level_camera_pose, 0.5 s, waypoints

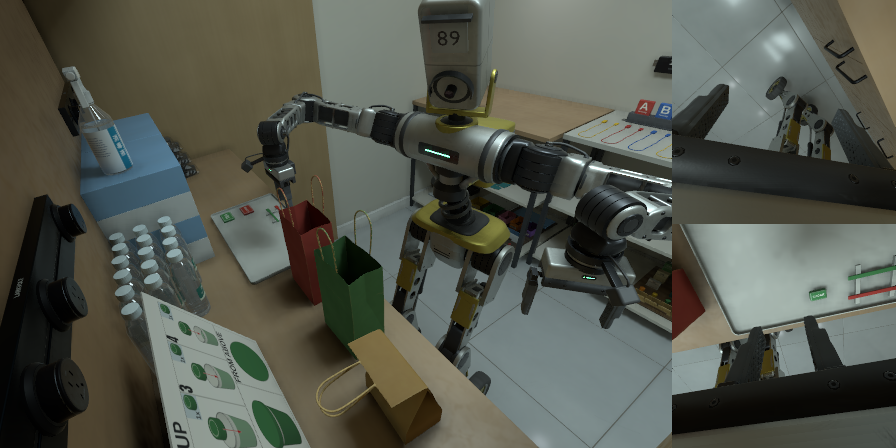R -200 520 885, 0 100 0, -53 0 85, 42. L 353 501 397, 0 100 0, -95 0 32, 110. Base. Camera 1574, -5 57 82, 100 9 0
R450630471500600500447500585042 L588625349500600500405500532110 B500500500

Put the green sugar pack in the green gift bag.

R447652486500600500447500585042
